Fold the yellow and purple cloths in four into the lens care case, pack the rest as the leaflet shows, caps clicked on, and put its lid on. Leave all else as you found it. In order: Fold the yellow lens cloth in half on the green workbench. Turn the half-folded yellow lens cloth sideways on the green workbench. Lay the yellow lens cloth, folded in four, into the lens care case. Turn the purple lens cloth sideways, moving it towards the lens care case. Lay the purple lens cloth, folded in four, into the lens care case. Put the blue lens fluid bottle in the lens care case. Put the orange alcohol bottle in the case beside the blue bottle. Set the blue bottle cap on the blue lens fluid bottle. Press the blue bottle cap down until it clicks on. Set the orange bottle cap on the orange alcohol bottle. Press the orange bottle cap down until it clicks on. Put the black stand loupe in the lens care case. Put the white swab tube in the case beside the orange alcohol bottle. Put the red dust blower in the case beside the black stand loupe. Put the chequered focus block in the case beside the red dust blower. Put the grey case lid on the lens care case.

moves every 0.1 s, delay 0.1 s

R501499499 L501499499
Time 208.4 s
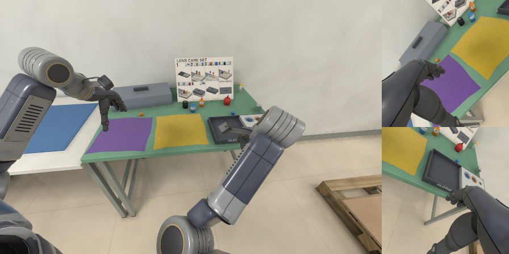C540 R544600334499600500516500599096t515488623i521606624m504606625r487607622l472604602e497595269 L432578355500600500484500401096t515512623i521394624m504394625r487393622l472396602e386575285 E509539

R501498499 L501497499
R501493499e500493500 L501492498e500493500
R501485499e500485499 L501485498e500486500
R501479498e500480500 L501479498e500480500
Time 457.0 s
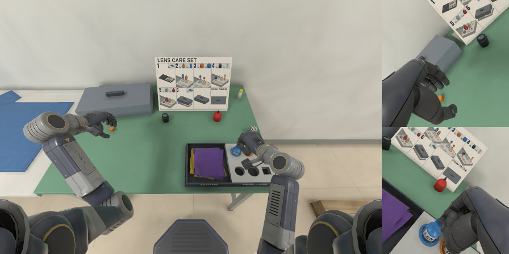C553 R553643333485594531482467593000t521544580i517548624m506543574r490540566l477538560e546633226 L415625342502599514483514403040t515481624i521426625m504426625r488425622l472423609e440630266 E500552

hold
hold
Ri500498500
hold
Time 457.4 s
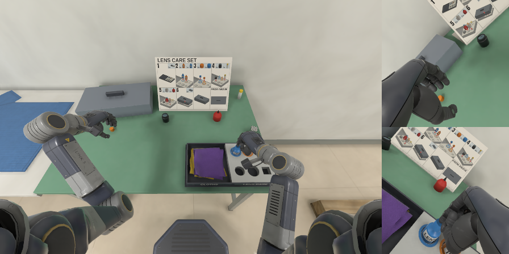C553 R553643333485594531482467593000t521544580i517550625m506543574r490540566l477538560e546633226 L415625342502599514483514403040t515481624i521426625m504426625r488425622l472423609e440630266 E500552

R500501499i500497499
R500504499i500498499
R500506499
R501509498i500499500
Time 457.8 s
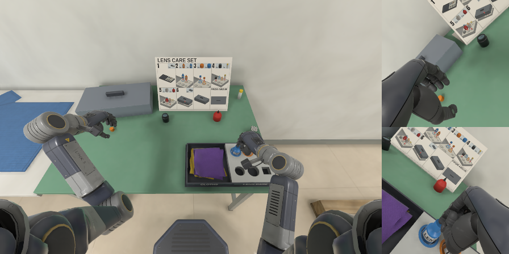C553 R553643334485594532482466592000t521544580i517548624m506543574r490540566l477538560e546633226 L415625342502599514483514403040t515481624i521426625m504426625r488425622l472423609e440630266 E500552

R501512498i500498499
R501514499i500499500
R500514499i501496499
R500516499i500499499
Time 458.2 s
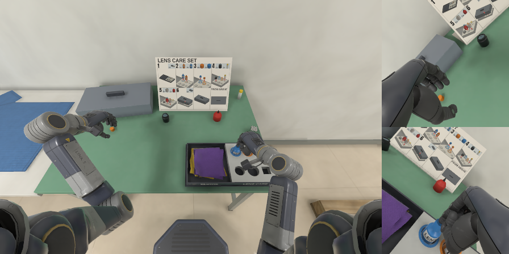C552 R553644334485593533482464592000t521544580i517549625m506543574r490540566l477538560e546633226 L415625342502599514483514403040t515481624i521426625m504426625r488425622l472423609e440630267 E500552

R501516499i501497498
R500517499i501497498
Ri501496499
R500518498i501494499
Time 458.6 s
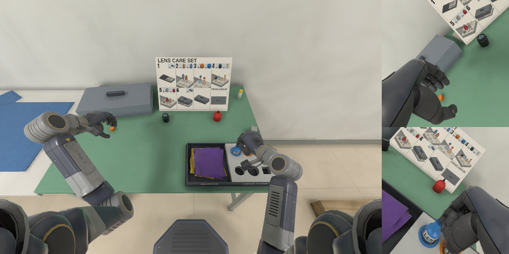C552 R553644334485593534483464592000t521544580i517549624m506543574r490540566l477538560e546633226 L415625342502599514483514403040t515481624i521426625m504426625r488425622l472423609e440630267 E500552

Ri501493498
Ri501492497
R500518499i501493497
hold
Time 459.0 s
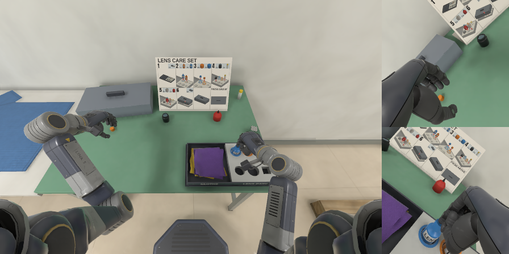C552 R553644334485593534483463591000t521544580i517548625m506543574r490540566l477538560e546633226 L415625342502599514483514403040t515481624i521426625m504426625r488425622l472423609e440630267 E500552

Ri501493497
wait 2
R501519498i501492497
R501522498i501492496
R501524498i502491496
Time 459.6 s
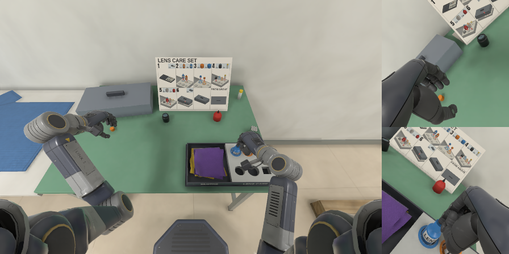C552 R553644335485593535483463591000t521544580i517547624m506543574r490540566l477538560e546633226 L415625342502599514483514403040t515481624i521426625m504426625r488425622l472423609e440630267 E500552

R501525497i502490496
R501527497i501492496
Ri501490495
R500528498
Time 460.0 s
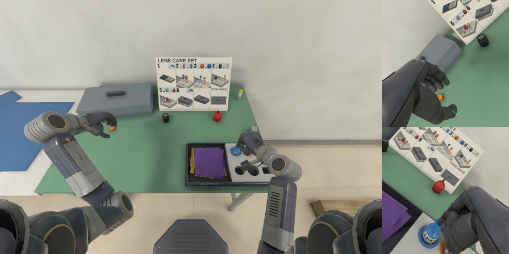C552 R553644335485592536483462591000t521544580i517547624m506543574r490540566l477538560e546633226 L415625342502599514483514403040t515481624i521426625m504426625r488425622l472423609e441630268 E500552

Ri502491496
R501529497
Ri502491496
Ri501490496
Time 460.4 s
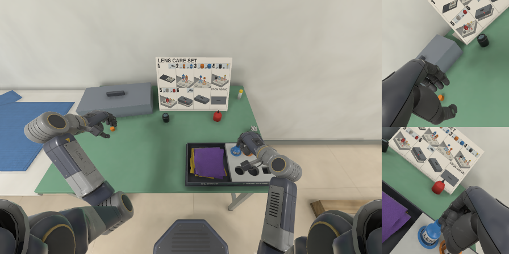C552 R554644335485592536483462591000t521544580i518548624m506543574r490540566l477538560e546633226 L415625342502599514483514403040t515481624i521426625m504426625r488425622l472423609e441630268 E500552

hold
R500530498
Ri503487494
R501529498i503487494
hold
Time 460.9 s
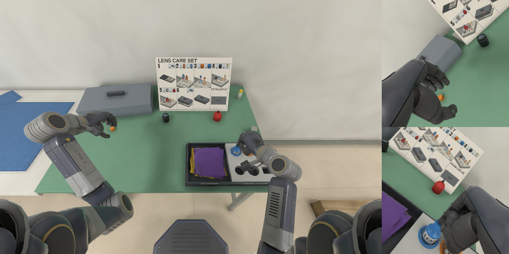C552 R554644335485592536483462591000t521544580i517547624m506543574r490540566l477538560e546633226 L415625342502599514483514403040t515481624i521426625m504426625r488425622l472423609e441630268 E500552

hold
hold
R501525497
R501520497
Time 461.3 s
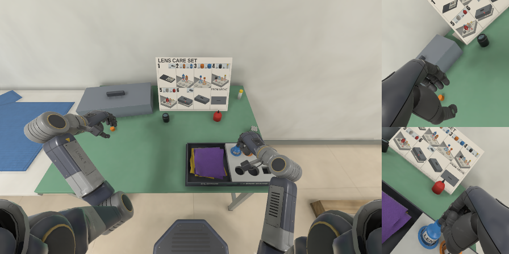C552 R554644335485592536483462591000t521544580i517547624m506543574r490540566l477538560e546633226 L415625342502599514483514403040t515481624i521426625m504426625r488425622l472423609e441630268 E500552

R501513498
R500507497
R500503498494500499500
R500500498491501497500
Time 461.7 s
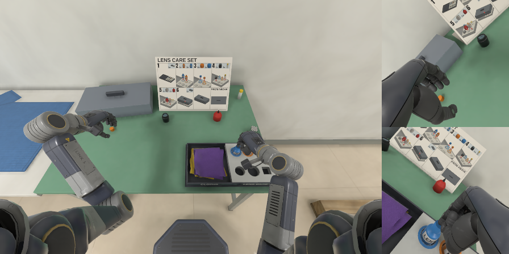C553 R553643334485594531482467593000t521544580i518543623m506543574r490540566l477538560e547634227 L415625342502599514483514403040t515481624i521426625m504426625r488425622l472423609e440630267 E500552

R499498498490502496500i502492496
R499496499490502495500i501496498
R498494501490502495500i499505503
R498495501490502495500i498509504
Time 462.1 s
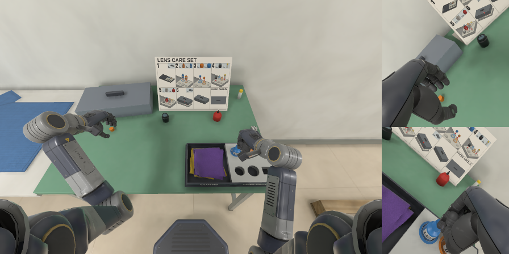C553 R552642333492598518483481597000t521544580i519537620m506543574r490540566l477538560e549635232 L415625342502599514483514403040t515481624i521426625m504426625r488425622l472423609e440630267 E500552

R498497501490502495500
R499498501491503496500
R499498500493502497500
R499499499495501498500i500502501
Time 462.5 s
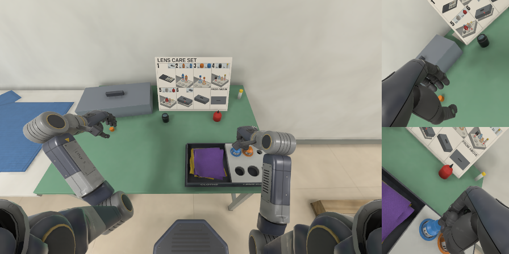C553 R552641333498600504486496599000t521544580i518545623m506543574r490540566l477538560e553635242 L415625341502599514483514403040t515481624i521426625m504426625r488425622l472423609e440630266 E500552

hold
hold
R500500499500500499500i499502501
hold
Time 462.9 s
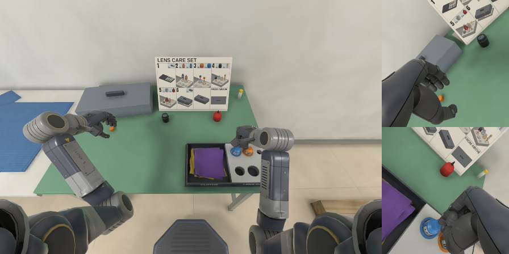C553 R552641333500600500487500599000t521544580i518547624m506543574r490540566l477538560e554635245 L415625341502599514483514403040t515481624i521426625m504426625r488425622l472423609e440630266 E500552

Rt500500502i499504501
Rt499499516i498517504m500501511r500499505l500500501
Rt497482537i500538504m499512532r499502527l501498514
Rt495454541i502546502m498540547r498529551l499511538
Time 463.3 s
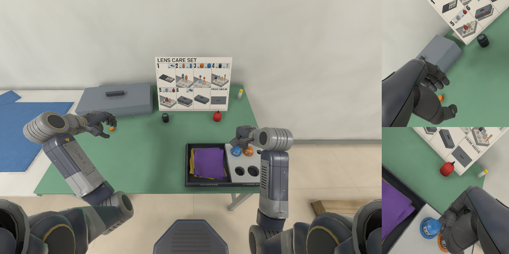C553 R552641333501600500487500599000t521544589i516555627m506543581r490539569l478538561e554635245 L415625341502599514483514403040t515481624i521426625m504426625r488425622l472423609e440630266 E500552

Rt495449527i504538498m498559538r498557549l495543546
Rt497461507i502527495m499551518r499558528l493562529
Rt499482498i503515496m500527503r500535507l496554505
Rt500493498m500510499r500516498l500524495
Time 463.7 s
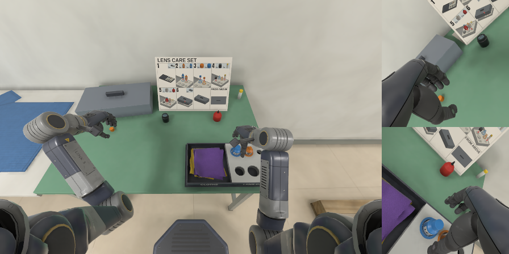C553 R552641333501600500487500599092t515493624i519599626m504601626r488594623l472586609e554635245 L415625341502599514483514403040t515481624i521426625m504426625r488425622l472423609e440630266 E500552

Ri502506498r500510498l500511495
Rm500502500l500505497
hold
hold
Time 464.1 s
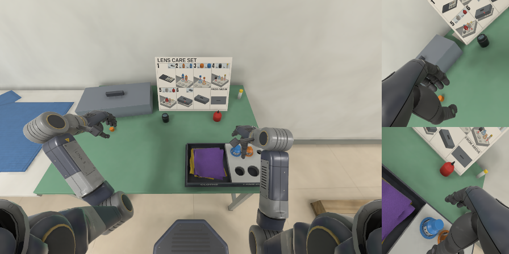C553 R552641333501600500487500599096t515488623i521603625m504607625r488607621l472604603e554635245 L415625341502599514483514403040t515481624i521426625m504426625r488425622l472423609e440630266 E500552

Ri500503499
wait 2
Rl500499501
hold
Rl500501500
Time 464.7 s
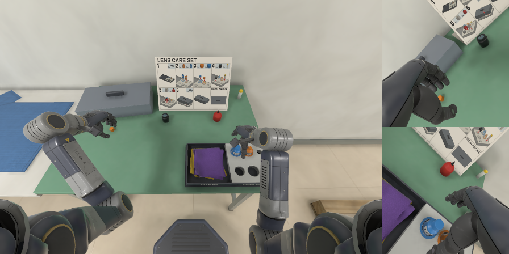C553 R552641333501600500487500599096t515488623i521604625m504607625r488607621l472604602e554635245 L415625341502599514483514403040t515481624i521426625m504426625r488425622l472423609e440630266 E500552

Rl500501500
hold
hold
hold
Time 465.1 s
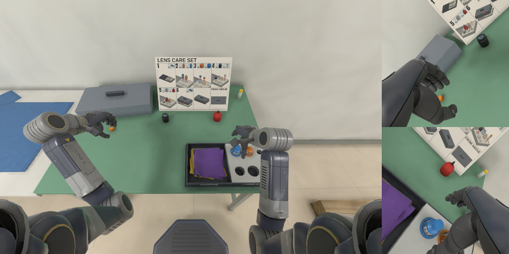C553 R552641333501600500487500599096t515488623i521604625m504607625r488607621l472604602e554635245 L415625341502599514483514403040t515481624i521426625m504426625r488425622l472423609e440630266 E500552

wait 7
Rt500501501i500501500m500498500r500498500l500499501
R500501499t500504501i500497501m500496500r500495500l500497502
R500502499t500507502i500498501m500499500
R500502499t500514503i500495502m500499501r500495500l500496502
R500502500500500501500t500504500i500497500m500495500r500496500l500497502
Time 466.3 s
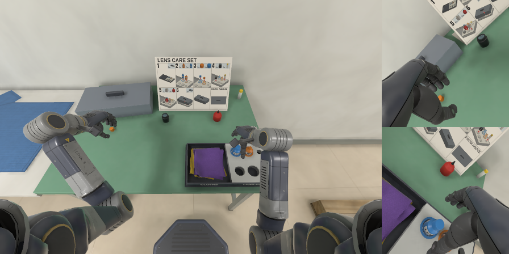C553 R552641333501600500487500599096t515491624i521603625m504604625r488603621l472602603e554635245 L415625341502599514483514403040t515481624i521426625m504426625r488425622l472423609e440630266 E500552

R501502500t500501500i500498500m500494500r500494500
R501502499t500498499i500497499m500496499
R500503498t500504500i500496500m500495500r500494500l501496502
R500503499t500505499i500496500m500495500l500495502
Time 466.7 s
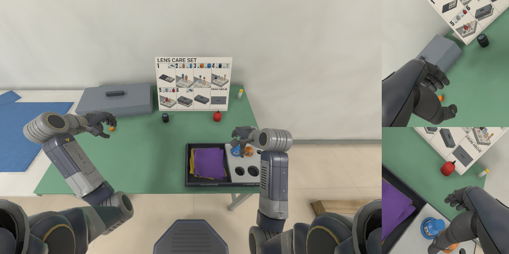C553 R552642333500600500487500599086t515497626i521597626m504599625r488596621l472598606e553635244 L415625341502599514483514403040t515481624i521426625m504426625r488425622l472423609e440630266 E500552

R500502499t500507499i500495500m500491500r500494500
R500502499t500502499m500495500r499495500l500497501
R500503499t500503500i500493500m500495500r499494500l500494502
R501503499t500504500i500496500m500495500r500495500l500494502
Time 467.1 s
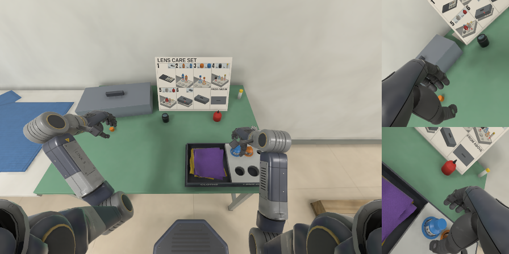C553 R552644333500600500487500599073t515504625i521592626m504591625r488590621l472593608e553635244 L415625341502599514483514403040t515481624i521426625m504426625r488425622l472423609e440630266 E500552

R501502499i500492500m500495500r500494500l500492501
R500502499t500504500i500496500m500495500r500495500
R500502499t500507500i500493500m500495500r500495500l500496500
R500502500t500504500m500495500r500495500l500496500
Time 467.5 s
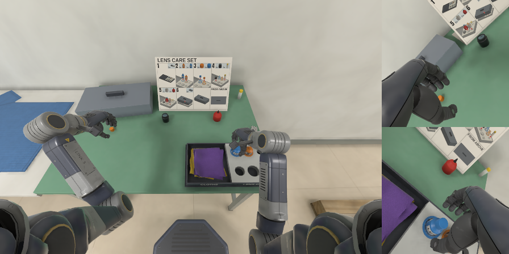C553 R552645333500600500487500599063t515507625i521585626m504586625r487583621l472584609e553635243 L415625341502599514483514403040t515481624i521426625m504426625r488425622l472423609e440630266 E500552

R500502500t500507500i500495500m500495500r500495500l500495500
R500502499t500504500i500495500m500495500r500495500
R500502499t500504500i500495500m500495500r500495500l500496500
R501502499t500504500i500495500m500495500l500496500
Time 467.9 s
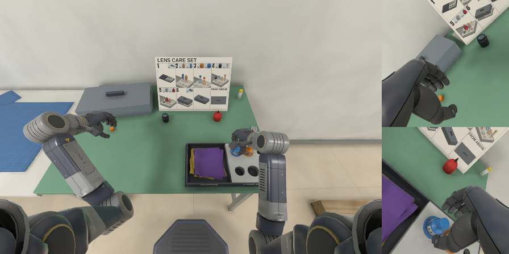C553 R552646334500600500487500599049t515515625i521578626m504579625r487577621l472579609e553635242 L415625341502599514483514403040t515481624i521426625m504426625r488425622l472423609e440630266 E500552

Rt500504500i500496500m500495500
Rt500504500
R500500499t500508499i500495499
Rt500502500i500499500
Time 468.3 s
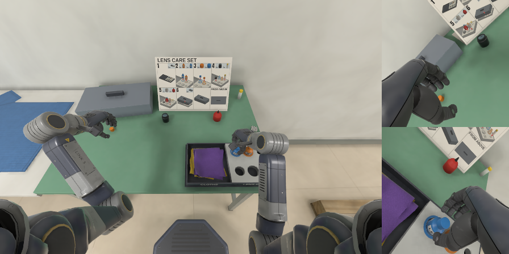C553 R552647334500600500487500599039t515519625i521573626m504573625r487574621l472575609e553635242 L415625341502599514483514403040t515481624i521426625m504426625r488425622l472423609e440630266 E500552

hold
Rt499502500i500497500m500496500r500496500l500496500
Rt500504500i500495500m500495500l500495500
Rt500505500i500495500m500495500r500496500l500495500
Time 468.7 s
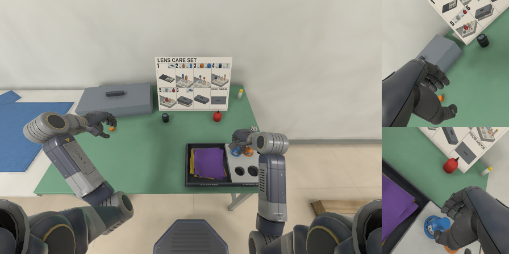C553 R552647334500600500487500599033t515522624i521570625m504571625r487572621l472573609e553635242 L415625341502599514483514403040t515481624i521426625m504426625r488425622l472423609e440630266 E500552

Rt500504500i500495500m500495500r500496500l501495500
Rt500504500i500495500m500495500r500496500l501495500
Rt500504500i500495500m500495500r500496500l500495500
Rt500504500i500495500m500495500r500496500l500495500
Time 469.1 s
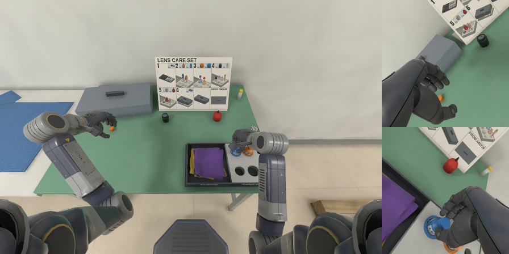C553 R552647334500600500487500599021t515528624i521563625m504564625r487567621l473566609e553635242 L415625341502599514483514403040t515481624i521426625m504426625r488425622l472423609e440630266 E500552

Rt500504500i500495500m500495500r500496500l500495500
Rt500504500i500495500m500495500r500496500l500495500
Rt500502500i500499500m500499500r500494500l500494500
Rt500507498i500498499m500499499r500492500
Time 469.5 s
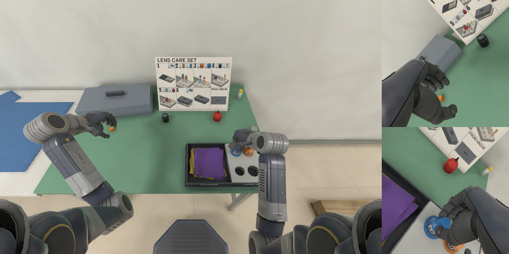C553 R552647334500600500487500599016t515529625i521560626m504560626r487562621l472561609e553635242 L415625341502599514483514403040t515481624i521426625m504426625r488425622l472423609e440630266 E500552

Rt501511496i500496498m500499498
Rt501513496i500494498m500497498
Rt500510497r500499500
Rt500509498i499493498m500494498r500499500l500499500
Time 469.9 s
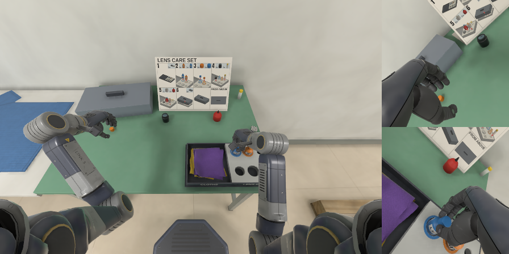C553 R552647334500600500487500599013t516533624i521559625m504562625r487555621l472557609e553635242 L415625341502599514483514403040t515481624i521426625m504426625r488425622l472423609e440630266 E500552

hold
Rm501494498
hold
R500499499
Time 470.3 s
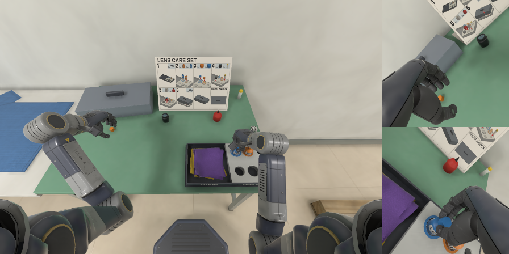C553 R552647334500600500487500599013t516532624i521558625m504561625r487554621l472556609e553635242 L415625341502599514483514403040t515481624i521426625m504426625r488425622l472423609e440630266 E500552

R500498499
R500497499
R500496499
R501496499
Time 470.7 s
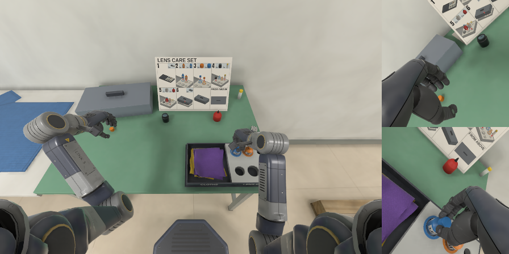C553 R552646333500600500487500599013t515532624i521558625m504561625r487554621l472556609e553635242 L415625341502599514483514403040t515481624i521426625m504426625r488425622l472423609e440630266 E500552

R501497499
hold
R500498499
hold
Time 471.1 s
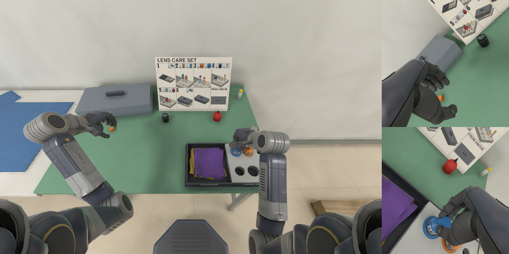C553 R552645333500600500487500599013t515532624i521558625m504561625r487554621l472556609e553635243 L415625341502599514483514403040t515481624i521426625m504426625r488425622l472423609e440630266 E500552

hold
R500498499
R500496499t501516495i500493498m500494498
R500495499t501519494i500491497m500493498
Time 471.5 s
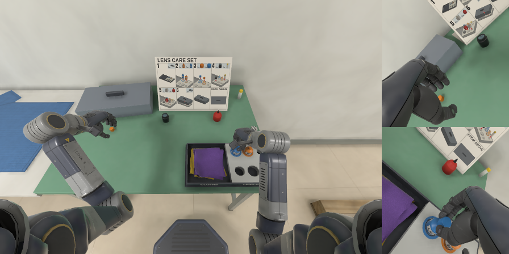C553 R552644333500600500487500599013t516532624i521558625m504561625r487554621l472556609e553635243 L415625341502599514483514403040t515481624i521426625m504426625r488425622l472423609e440630266 E500552

R501494499t501520493i500490496m500492497r500499500l500499500
R501493499i499489496m501491496
R500492499m501490496
R500494499
